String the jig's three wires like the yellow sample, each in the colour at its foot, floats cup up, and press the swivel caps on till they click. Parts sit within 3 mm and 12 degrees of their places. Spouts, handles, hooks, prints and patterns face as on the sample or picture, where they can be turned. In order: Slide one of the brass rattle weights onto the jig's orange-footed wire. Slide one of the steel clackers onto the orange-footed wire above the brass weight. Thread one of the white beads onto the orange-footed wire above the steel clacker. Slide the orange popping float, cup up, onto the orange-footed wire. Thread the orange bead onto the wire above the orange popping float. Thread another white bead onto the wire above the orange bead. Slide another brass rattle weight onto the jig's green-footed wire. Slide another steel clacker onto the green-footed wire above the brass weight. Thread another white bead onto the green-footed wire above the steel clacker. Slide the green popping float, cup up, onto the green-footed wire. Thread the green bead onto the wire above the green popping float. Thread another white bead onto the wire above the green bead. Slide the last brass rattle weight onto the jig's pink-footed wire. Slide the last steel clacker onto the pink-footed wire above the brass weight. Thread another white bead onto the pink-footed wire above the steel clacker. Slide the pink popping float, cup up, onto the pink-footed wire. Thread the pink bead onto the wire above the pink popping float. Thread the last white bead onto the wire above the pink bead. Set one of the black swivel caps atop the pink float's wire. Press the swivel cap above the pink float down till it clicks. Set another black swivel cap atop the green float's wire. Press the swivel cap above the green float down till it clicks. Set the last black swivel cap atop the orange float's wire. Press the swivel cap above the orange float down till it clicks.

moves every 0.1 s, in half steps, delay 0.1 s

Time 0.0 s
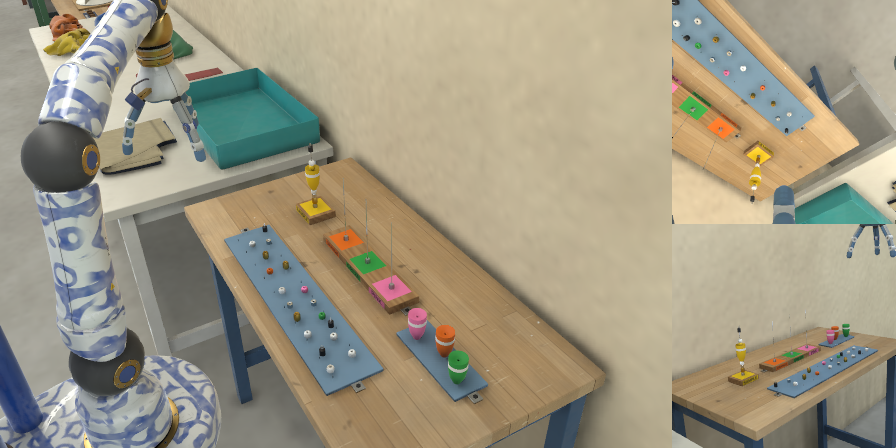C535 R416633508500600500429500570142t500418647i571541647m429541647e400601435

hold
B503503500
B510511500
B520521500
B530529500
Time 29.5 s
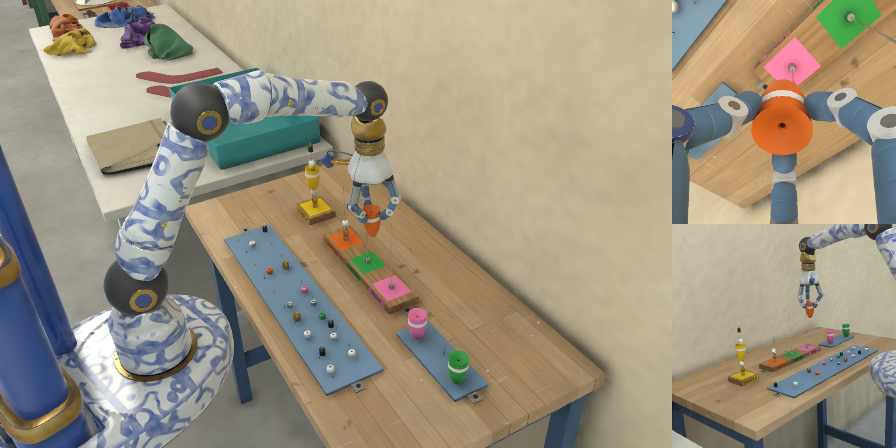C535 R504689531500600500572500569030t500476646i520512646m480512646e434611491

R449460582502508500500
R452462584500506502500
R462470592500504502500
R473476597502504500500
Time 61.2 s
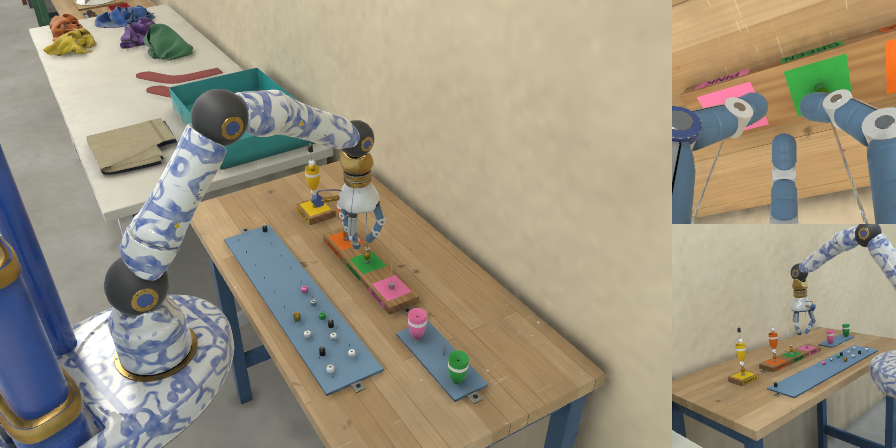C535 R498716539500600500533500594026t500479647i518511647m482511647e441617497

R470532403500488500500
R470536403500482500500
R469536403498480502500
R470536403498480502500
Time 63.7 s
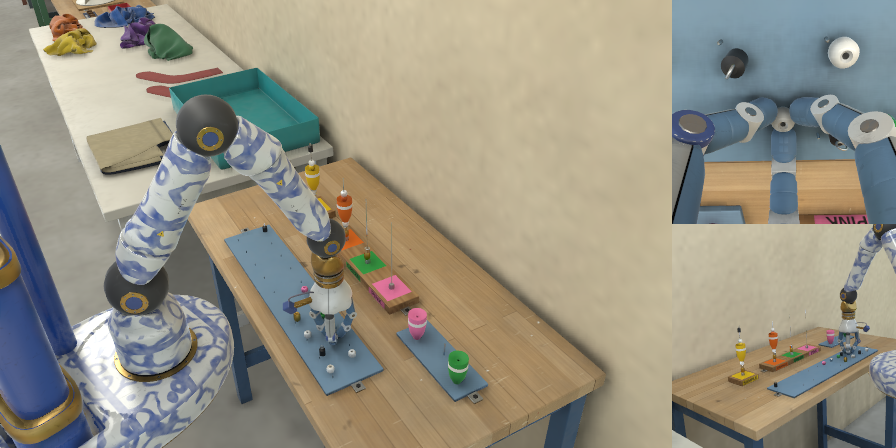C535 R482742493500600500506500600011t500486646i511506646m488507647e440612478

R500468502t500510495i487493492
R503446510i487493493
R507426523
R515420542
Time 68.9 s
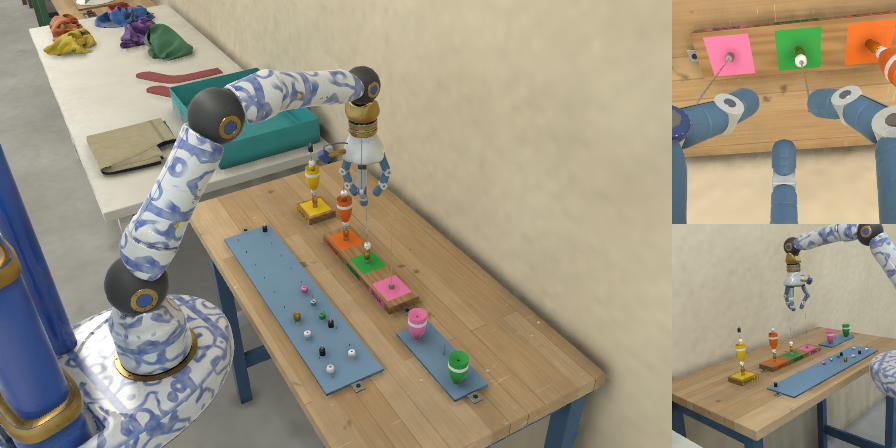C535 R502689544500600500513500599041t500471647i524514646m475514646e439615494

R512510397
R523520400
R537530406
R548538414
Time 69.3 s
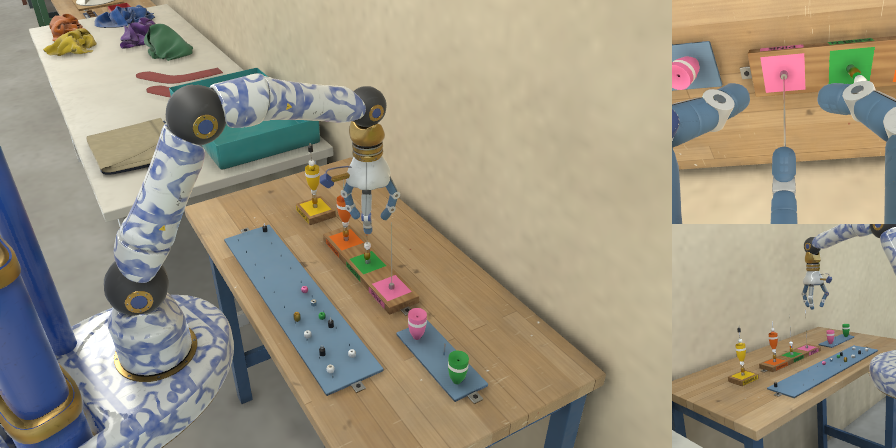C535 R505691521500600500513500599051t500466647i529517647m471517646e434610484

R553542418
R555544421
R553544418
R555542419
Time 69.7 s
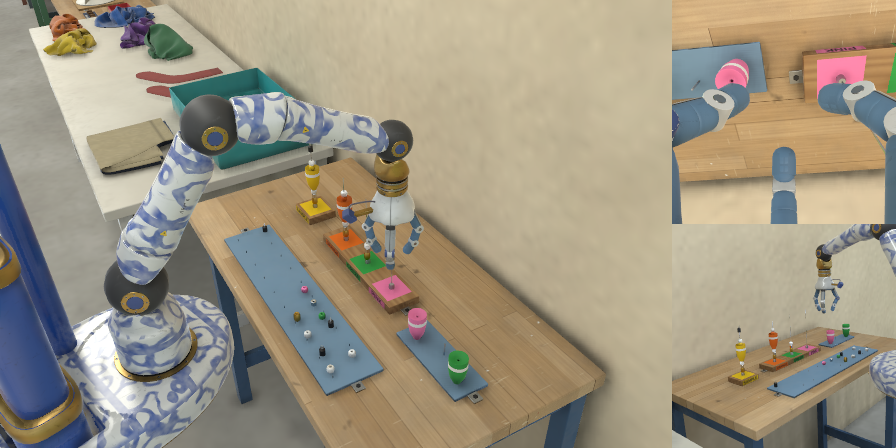C535 R516700503499600500513500599052t500466647i529517647m471517646e442613479

R555542419
R555544421
R555544421
R553542420
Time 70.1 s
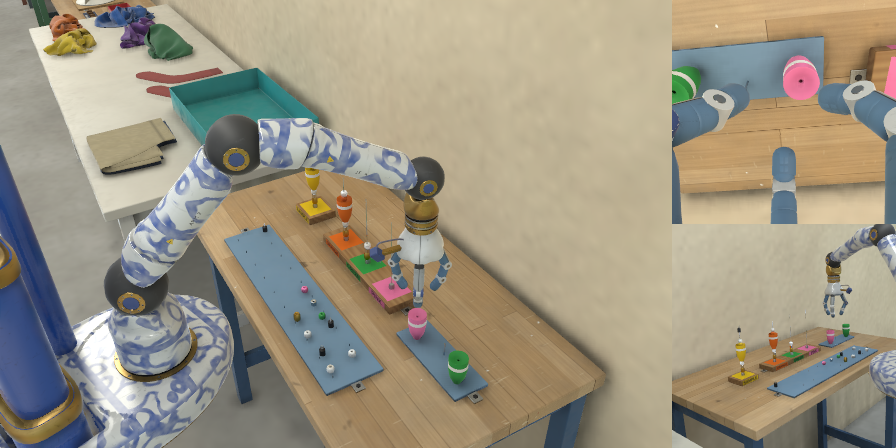C535 R528710485499600500513500599052t500466647i529517647m471517646e452620474

R553542420
R553542422
R543534437
R528522457
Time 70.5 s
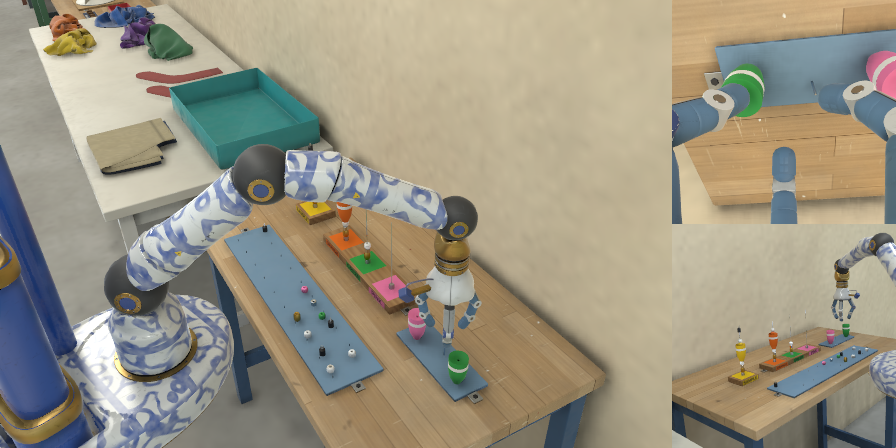C535 R538718469499600500513500599052t500466647i529517647m471517646e462631467

R513510480
hold
hold
hold
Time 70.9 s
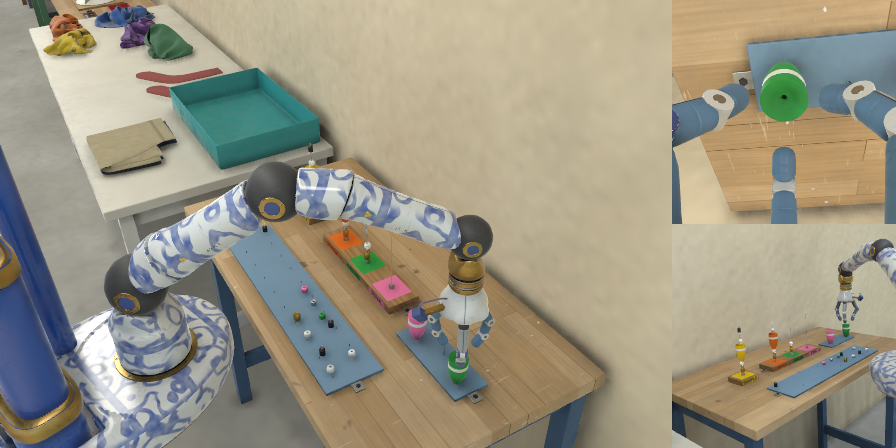C535 R543722461500600500513500599052t500466647i529517647m471517646e465635464

hold
R498518500
R498536500t500503500i498499500m502499500
R500540500t500505500i496498500m504498500
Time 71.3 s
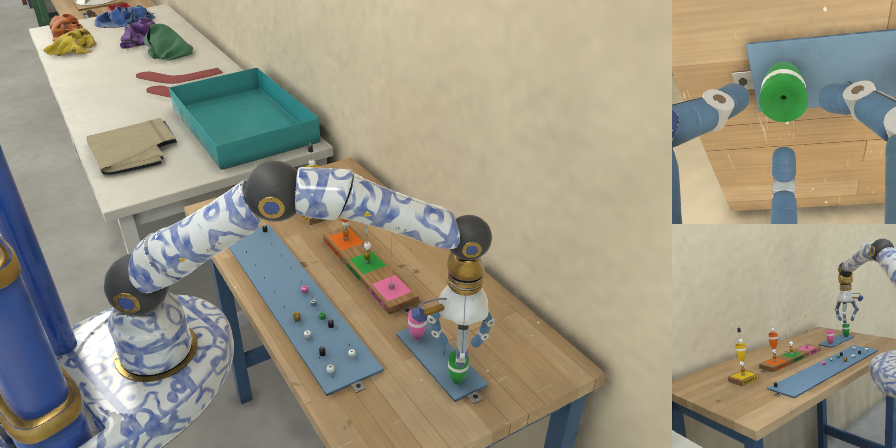C535 R543724462500600500513500599052t500466647i529517647m471517646e466635464

R498534500t500505500
R498522500t500505500i496498500m504498500
R500512500t500505500i496498500m504498500
Rt500505500i496498500m504498500
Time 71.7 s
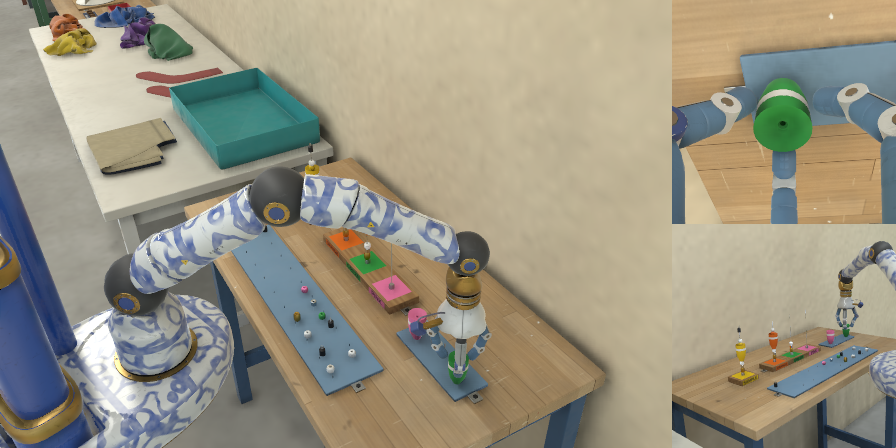C535 R543731461500600500513500599042t500472647i525515647m474515646e467638464

Rt500505500i496497500m504498500
Rt500505500i496497500m504497500
Rt500500499i496497500m500499500
R500496500t500504498i495497498m504497498
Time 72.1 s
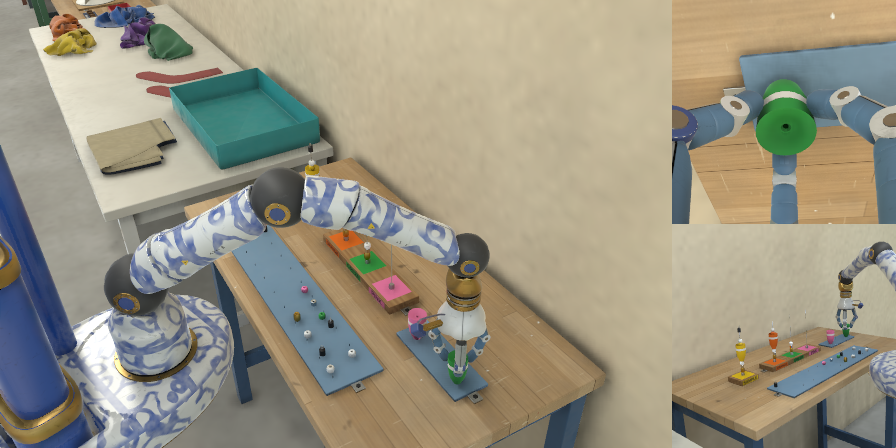C535 R543731461500600500513500599034t500476647i522513647m478513647e467638464

R500484500t500509496i491495495m510494495
R500468500
R497444508
R491426519m509495497
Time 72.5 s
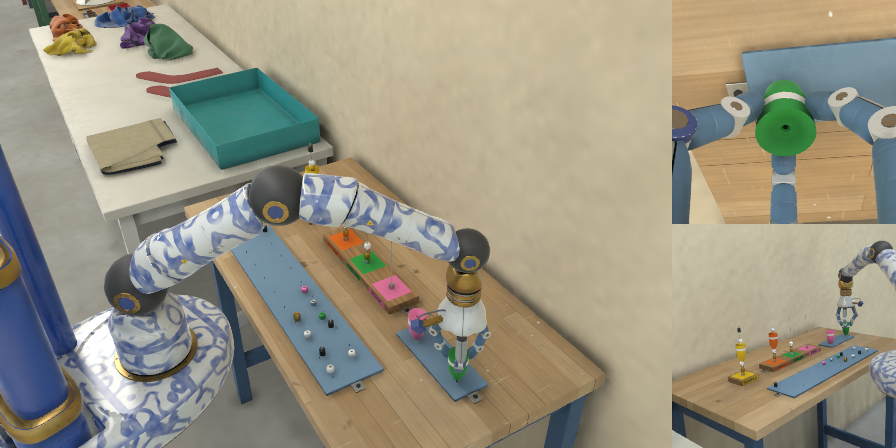C535 R543728462500600500513500599031t500477646i521512646m479512646e466636464

R481420540
R472426559i491494496m510495496
R468434574500502500500t500509497i489493496m511494496
R463440582t500510496i488492494m513493494
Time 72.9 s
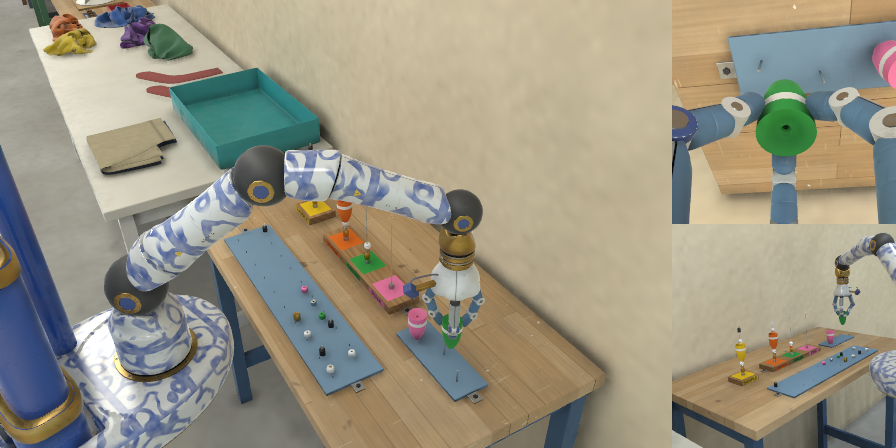C535 R539712470500600500513500599031t500478646i521512646m479513646e460628468

R462444586t500509497i489493496m511494496
R462446586502502502500t500510496i488493494m512493494
R463446584i487492494
R463444584500502502500t500509496i489493495m510494495
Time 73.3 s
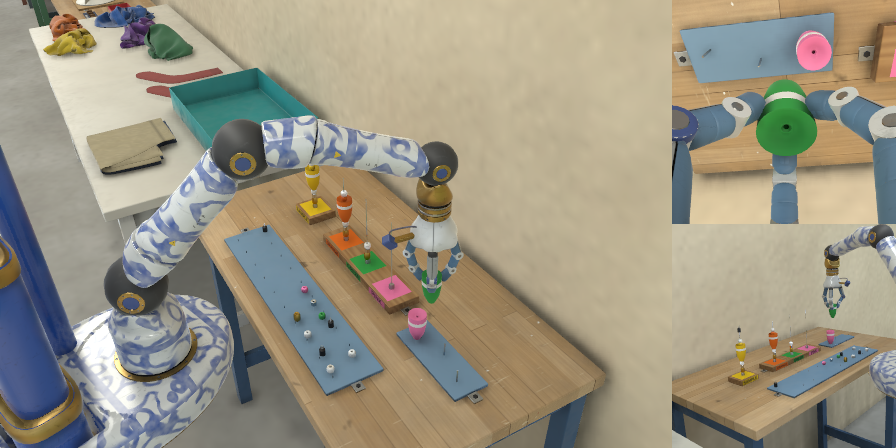C535 R531699488501600500514500599031t500478646i521512646m479513646e452620475

R463444582500502500500t500507497i490494496m509495496
R463446584500502500500t500509497i489494495m510494496
R463446584502504502500t500508497i490495496m509495496
R462448586t500507497i491495496m508495497
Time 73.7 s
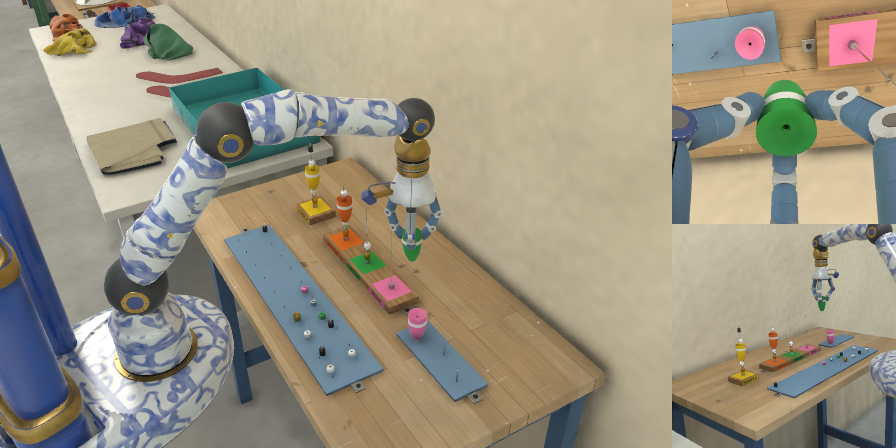C535 R524689504501600500516500599031t500478646i521512646m479513646e445616482

R462454588500502500500t500508497i490494496m510494496
R460460589500502500500t500509496i488493495m511493495
R459472593t500507498i491495497m509495497
R459484595500502502500
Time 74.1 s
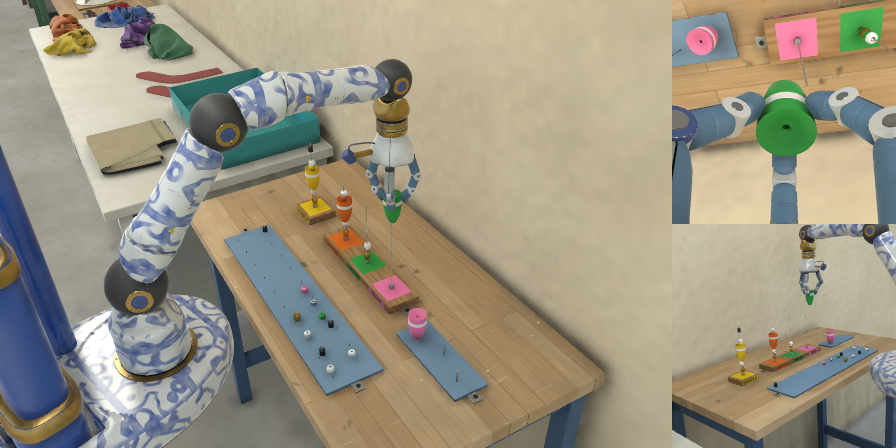C535 R515677526500600500518500598031t500478646i521512646m479512646e442615489

R457496597i491494496
R457504593502502500500t500507497
R468506574
R479506550
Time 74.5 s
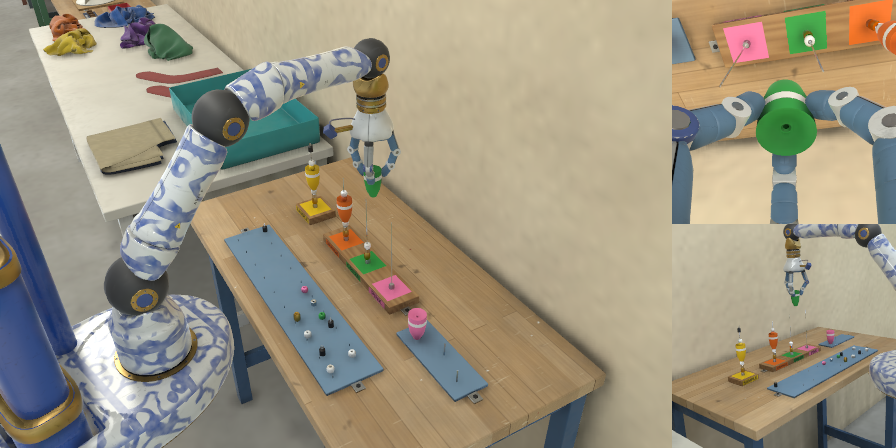C535 R505675547500600500520500598031t500477647i521512646m479513646e441618498

R489502525
R495500507
hold
hold
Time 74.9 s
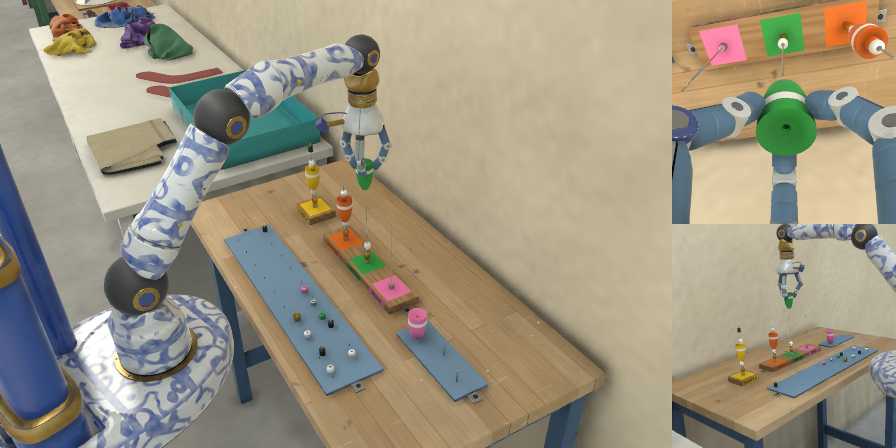C535 R502676554500600500520500598031t500477646i521512646m479513646e441619501

hold
R502518498
R503534496502500500500
R502534498
R500524498
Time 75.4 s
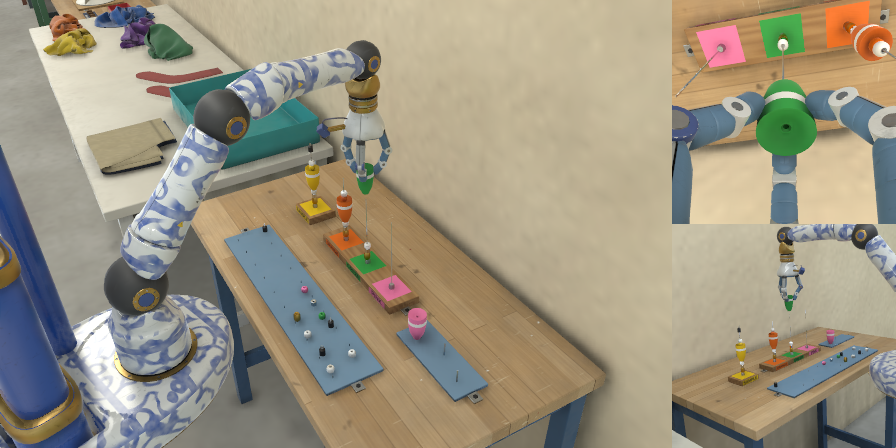C535 R503680553500600501520499598031t500477646i521512646m479513646e441619500

R498524500
R500528500
R500540500
R500554500
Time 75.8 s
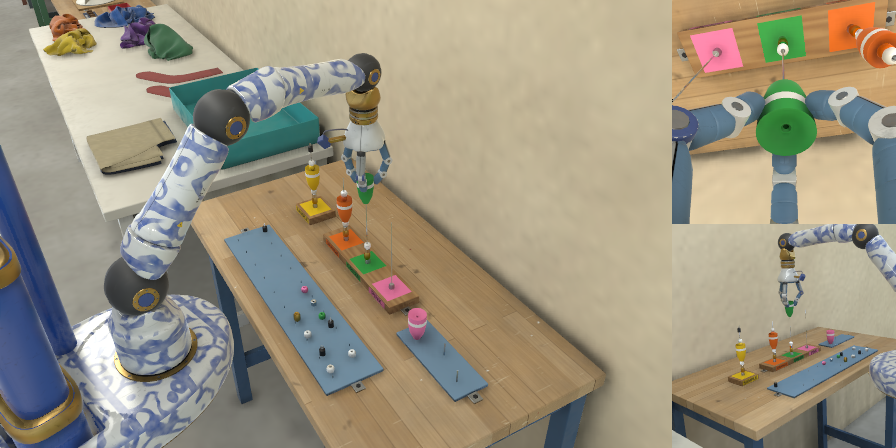C535 R503686553500600501520499598031t500477646i521512646m479513646e441619500

R500568500
R500576500
R500580500t500508497i489494496m510494496
R500576500t500507497i491495496m508495496
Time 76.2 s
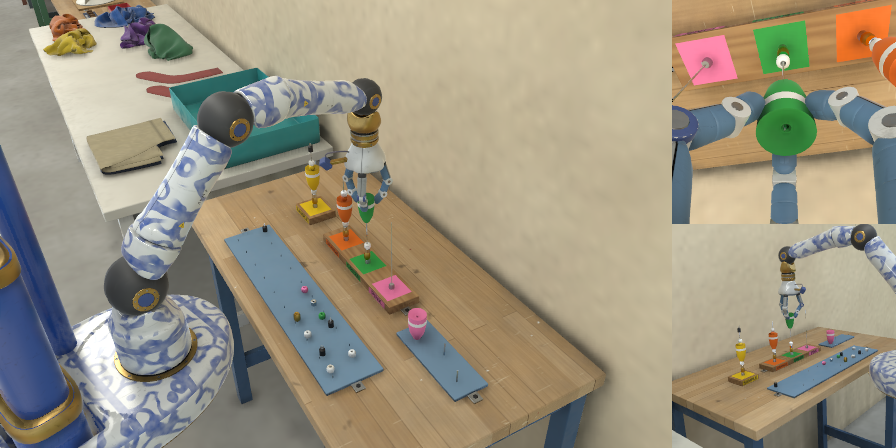C535 R503700553500600501520499598031t500477646i521512646m479513646e443620501

R500556500t500502499i497498499m503498499
R500532500t500499500i501500500m499500500
R500514498t500499500i501501500m499501500
R500504500498500500500t500498500i502501500m498501500
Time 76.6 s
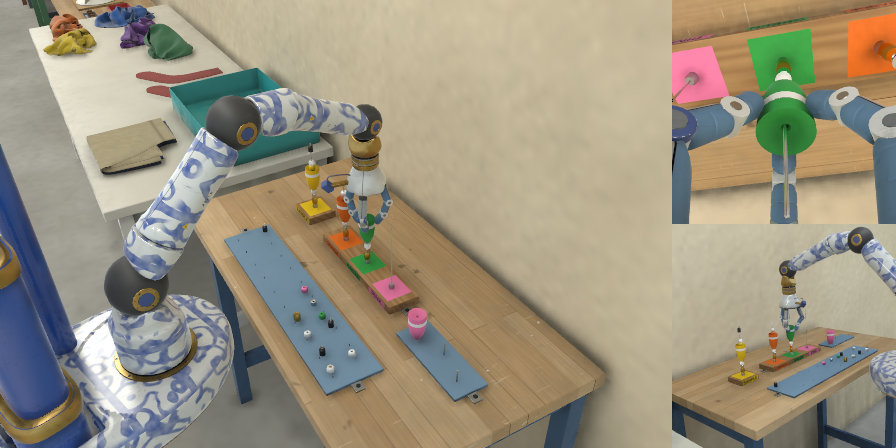C535 R503713553500600501520499598033t500476646i522512646m478513646e445623502

R500500500t500498500i502501500m498501500
R500500500500500500500t500494500i505503500m495503500
Rt500492500i506503500m494504500
Rt500493500i505503500m495503500
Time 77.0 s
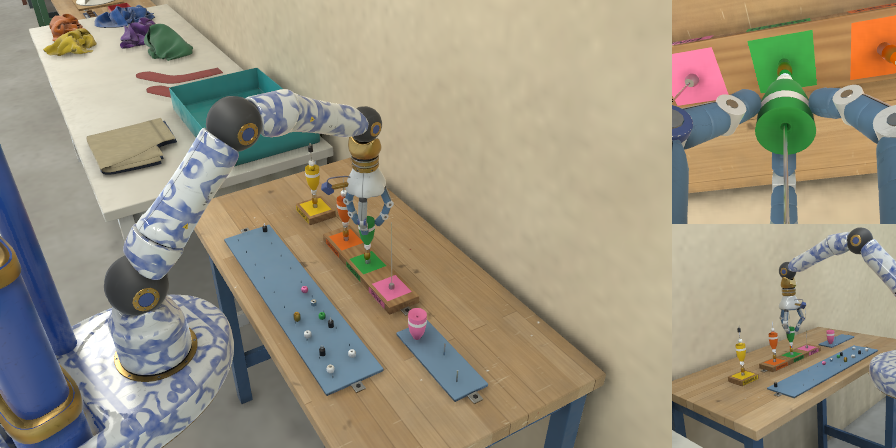C535 R503714553500600500520500598039t500473647i524514647m475514646e445623503

R498498500
R500486500
R500470498
R495468475
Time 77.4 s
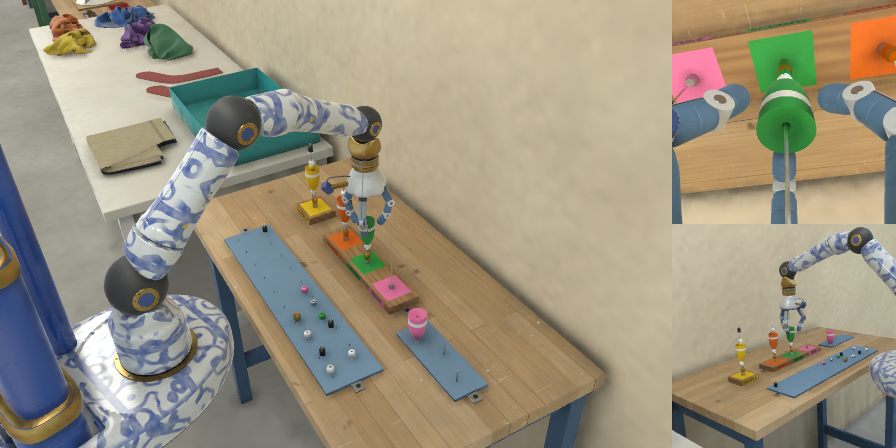C535 R503712553500600500520500598051t500466647i529517647m471517646e445623502

R487476446
R478494424
R467516413498500500500t500502500i498499500m501499500
R457538416t500507500i494496500m506496500
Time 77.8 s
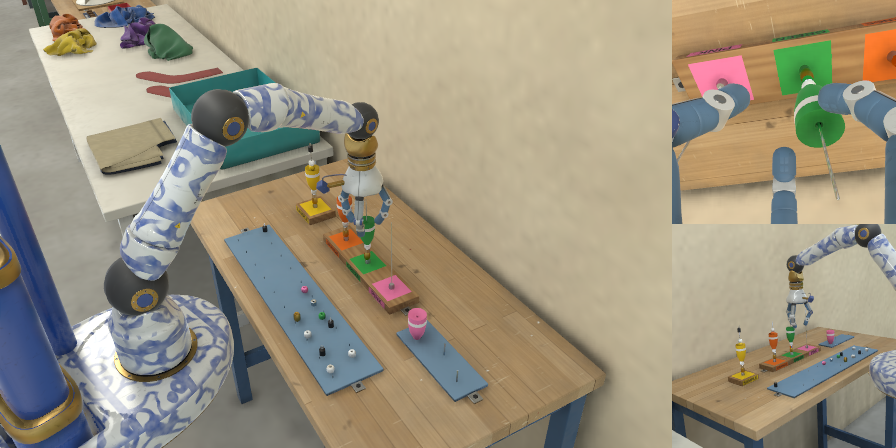C535 R500708543500600501520499598052t500466647i529517647m471517646e440616496

R449550425t500511500i490494500m510494500
R447558430t500503499i496498499m504498499
R444560432t500501500i499500500m501500500
R444560432t500503500i497498500m503498500
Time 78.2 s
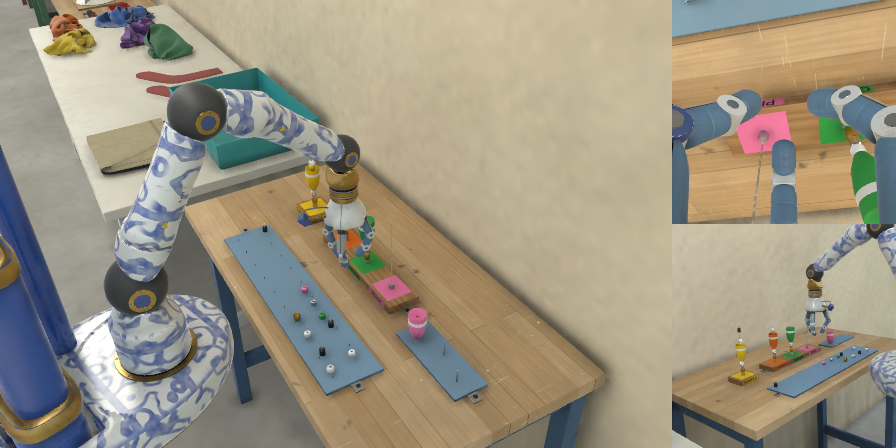C535 R490718526500600500520500598035t500475646i522513647m478513646e433610488

R446558432t500504499i495497499m505497499
R455548446t500501500i499500500m500499500
R469532462t500500501i499500500m501500500
R485516480t500504499i495497498m505497498
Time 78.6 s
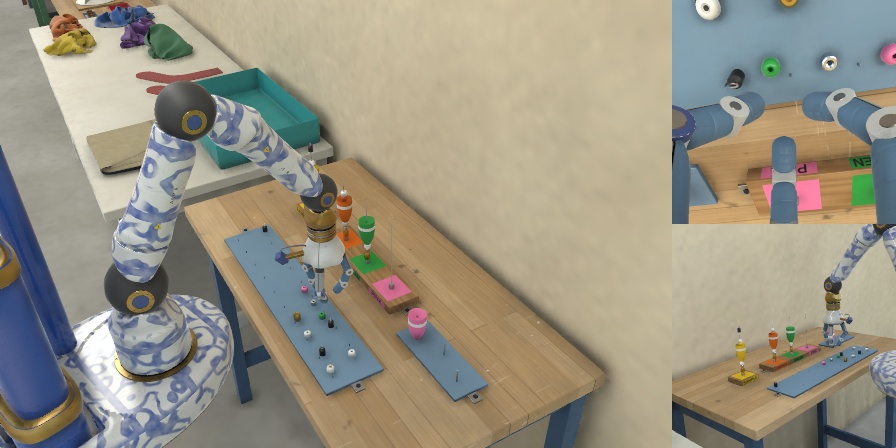C535 R478730512500600500520500598029t500477646i519511646m480511646e430608484

R495506493t500502500i499499500m502499500
Rt500504499i496497499m504498499
R500500500t500499501i502501502m498501502
R500500500i502501501m499501501
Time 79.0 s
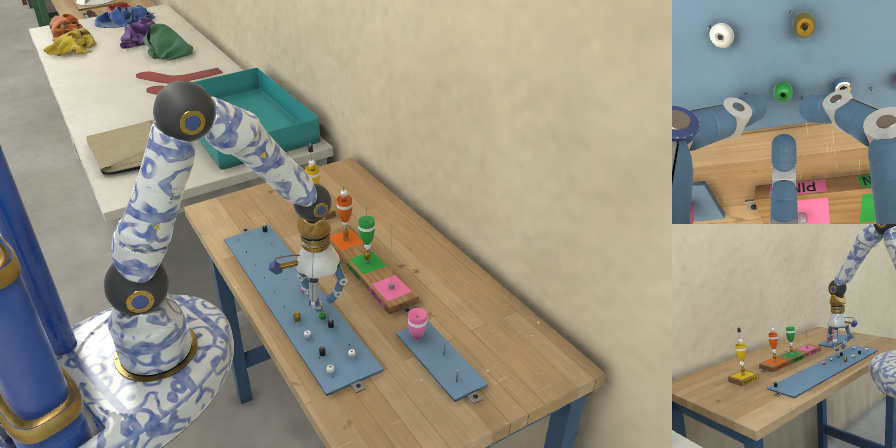C535 R476733510500600500520500598025t500479646i517510645m482510645e430608484

R498514500
R498532500t500501500i499499500m501499500
R500540500t500505500i496498500m504498500
R500538498
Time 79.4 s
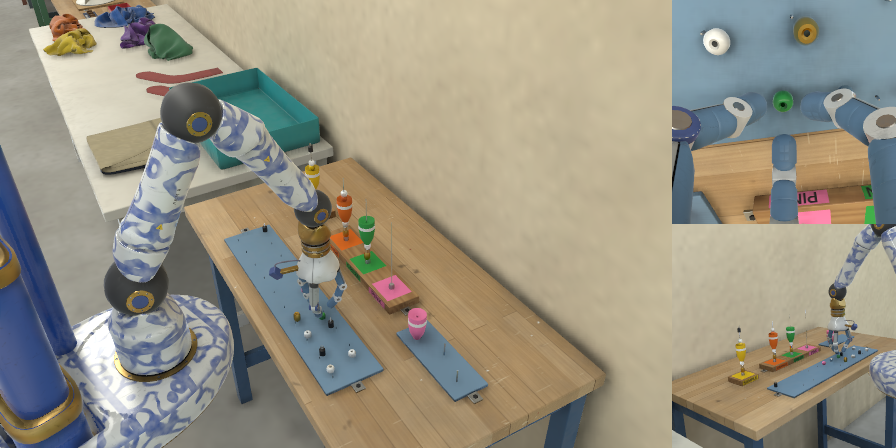C535 R476737510500600500520500598026t500479647i518510647m482511646e432609485

R500526498t500505500i496498500m504498500
R500514500t500505500i496497500m504497500
Rt500505500i496497500m504497500
Rt500505500i495497500m504497500
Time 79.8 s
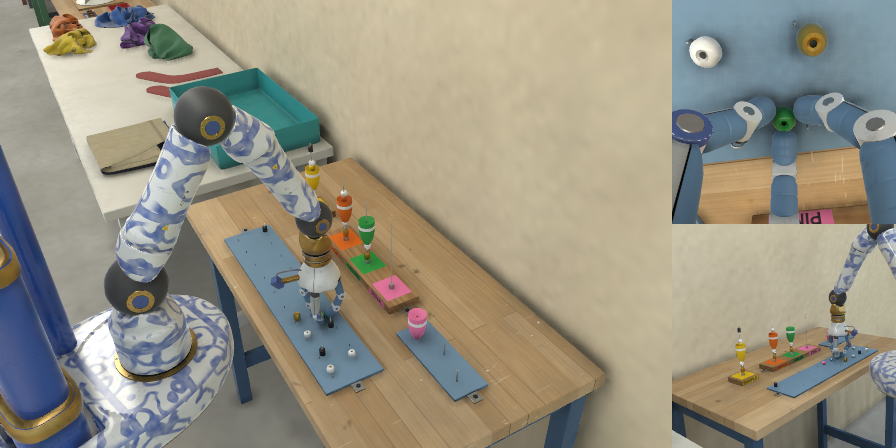C535 R476742509500600500520500598014t500486647i514508647m487508647e437612487

R500500500t500502499i498499499m502499499
Rt500505497i493496496m507496496
Rt500509494i488493492m512493492
R500488500t500511494i486492491m514492491
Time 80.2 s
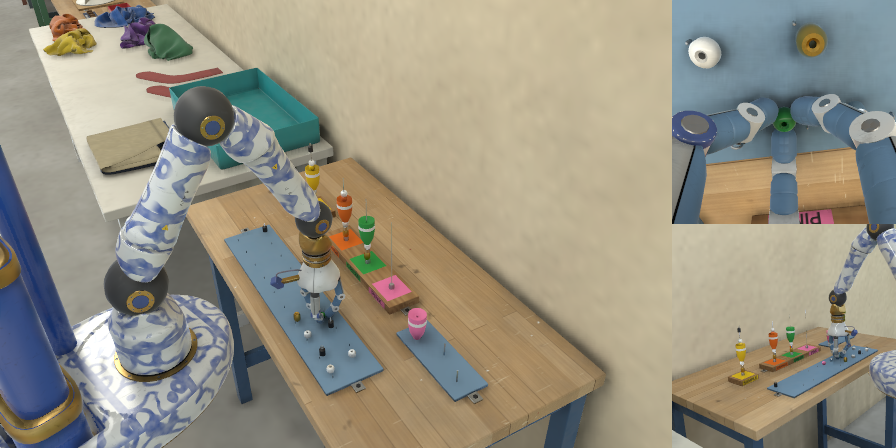C535 R476742509500600500520500598011t500487647i512507647m488507647e437612487

R500470500i487493492m513492492
R503446506500502500500i488493493
R510426515500504500500
R520414533500506500500m513493493
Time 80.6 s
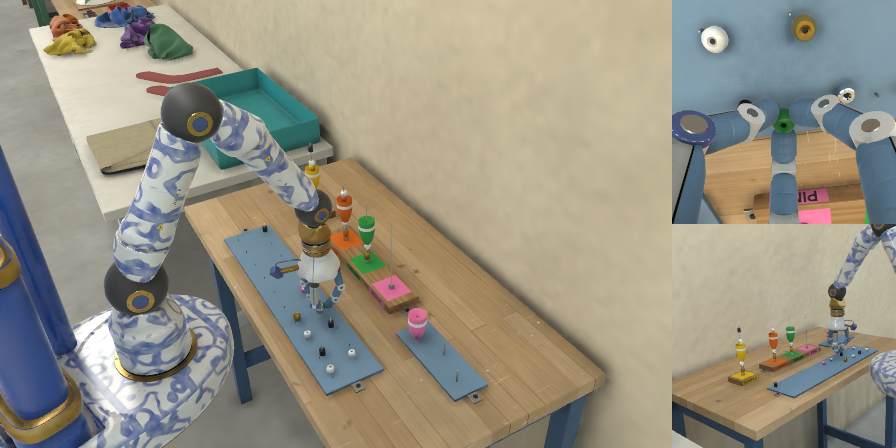C535 R477734510500600500521500598010t500487646i511506646m488507646e432609485

R528412548500508500500
R535414559500512500500
R538418564500514502500
R540418566500514502500
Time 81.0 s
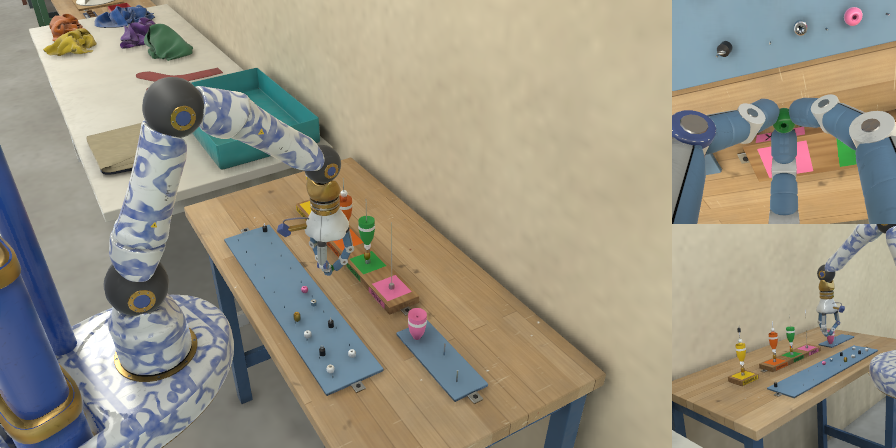C535 R483715521500600500528500596010t500487646i511506646m488507646e426606484

R540420566500514500500
R542422566500516500500
R543426568502516500500
R548436577502514500500
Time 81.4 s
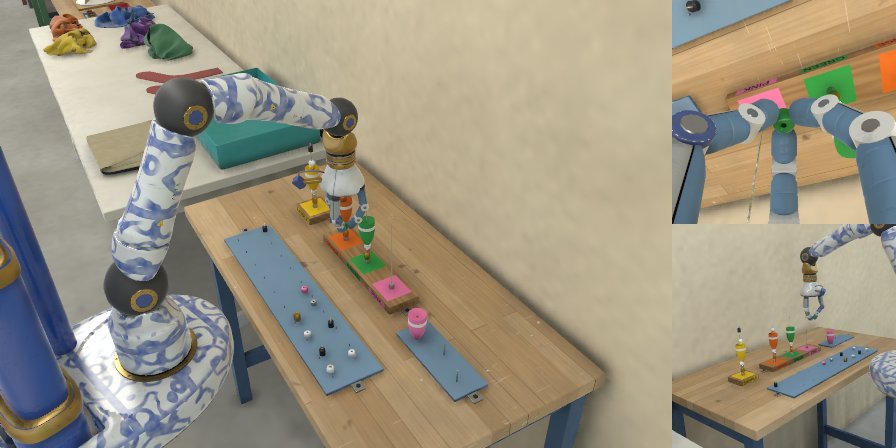C535 R492698535500600499539501592010t500487646i511506646m488507646e429608489

R550450581500512500500
R543470572500508498500
R533490555500506498500
R520498531
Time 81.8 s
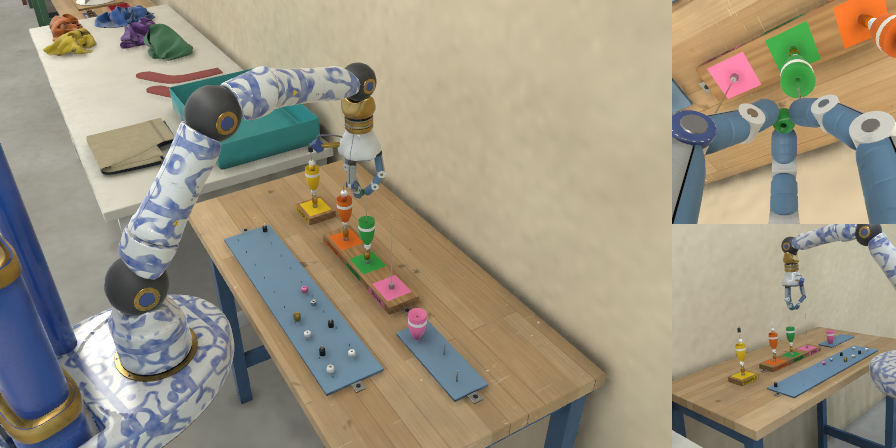C535 R501688551500600499545501589010t500487646i511506646m488507646e438616498

hold
hold
hold
R500514500
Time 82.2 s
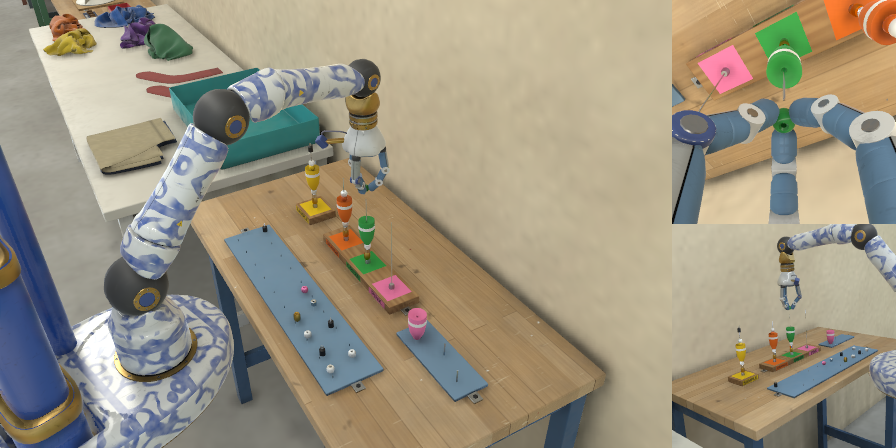C535 R503688553500600500546500589010t500487646i511506646m488507646e440619502

R500526500
R500526500
R500524500m512492492e507502493
R500524500e507502493
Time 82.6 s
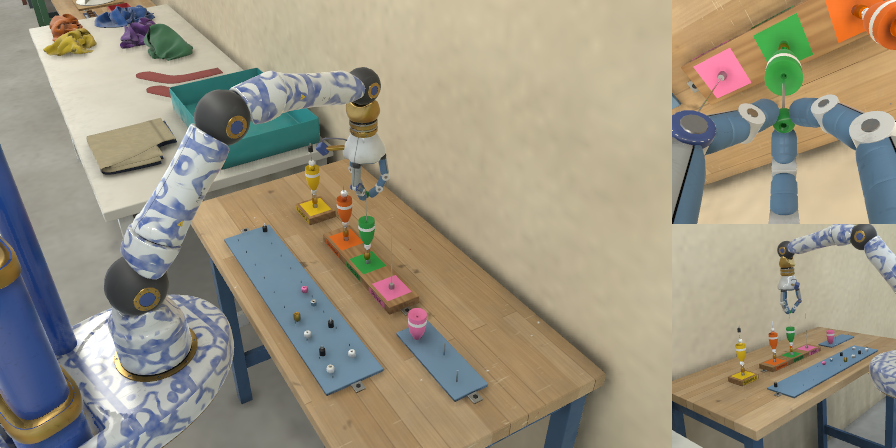C535 R503693554500600500546500589010t500487646i511506646m488507646e441620502

R500530498e504504499
R500542500
R500554500t500508496i491495495m510494495
R500546500t500503499i497498499m503498499
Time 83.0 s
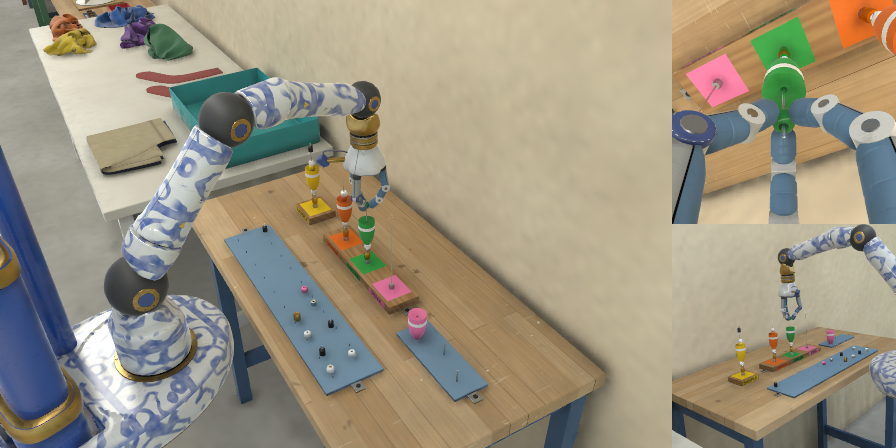C535 R503701554500600500546500589010t500487646i511506646m488506646e442621501

R500532500t500499500i501500500m499500500
R500516500t500499500i501500500m499500500
Rt500498499i501501499m499501499
Rt500498499i502501499m498501499
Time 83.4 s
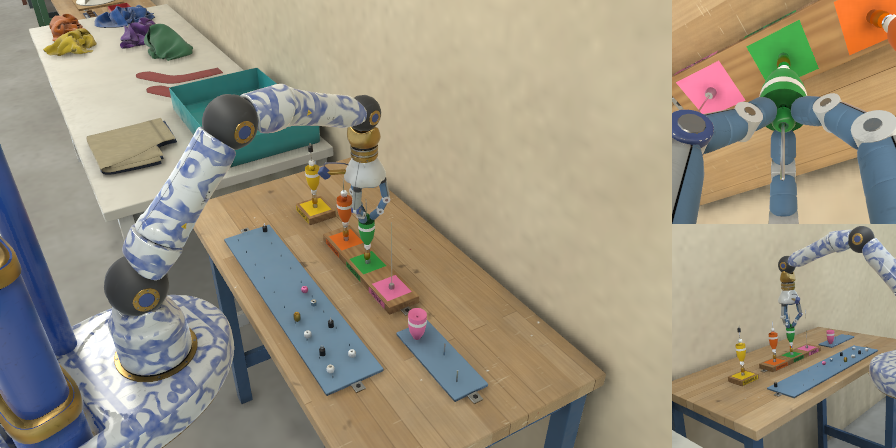C535 R503707554500600500546500589013t500486646i513507646m486507646e444622502

Rt500494500i505503500m495503500
Rt500494501i505503501
hold
R498498498
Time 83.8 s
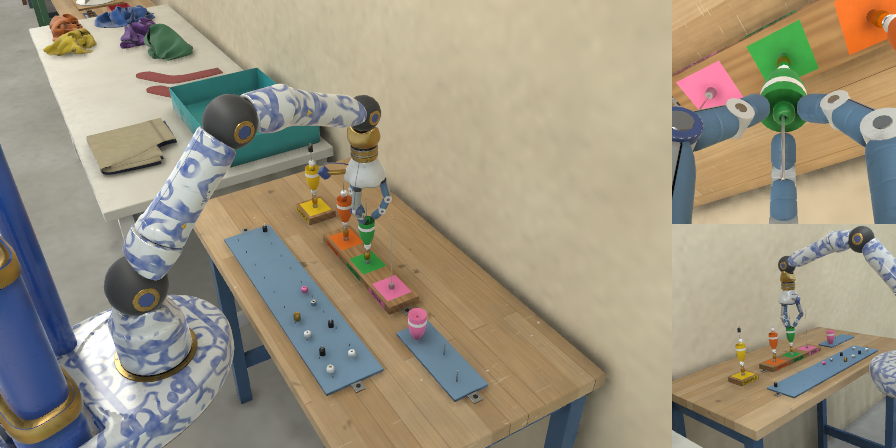C535 R503707554500600500546500589024t500480646i517510646m482510646e444622502

R495490489t500499500i501501500
R489482476i501501500
R476486454m500501500
R464496435
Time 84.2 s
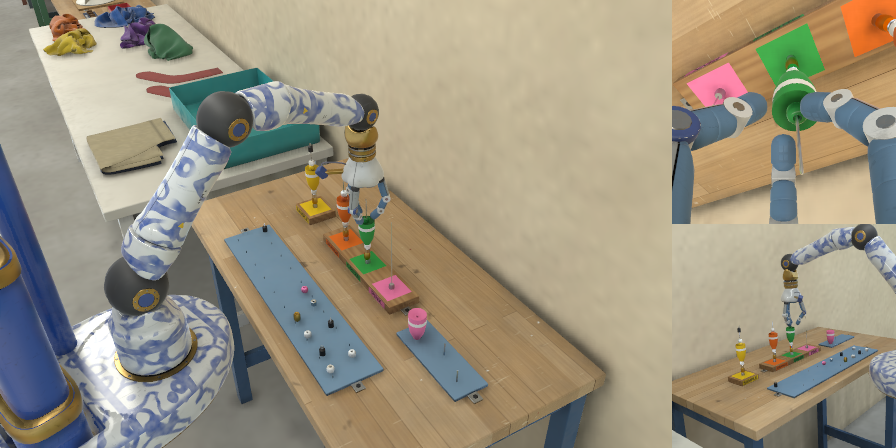C535 R501705550500600500546500589027t500478646i519511647m481510646e442620500

R458512422500504500500
R455526417500510502500
R453538417500518502500
R452546421500524502500
